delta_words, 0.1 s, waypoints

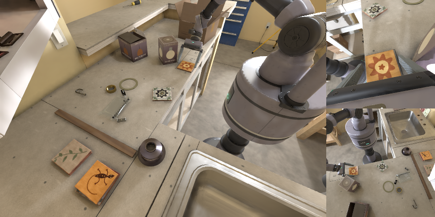R 157 525 842, -30 77 -57, -88 0 47, 110. Camera 1472, 0 76 65, 100 0 0

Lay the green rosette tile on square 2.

R up 12 near 2 cw 1
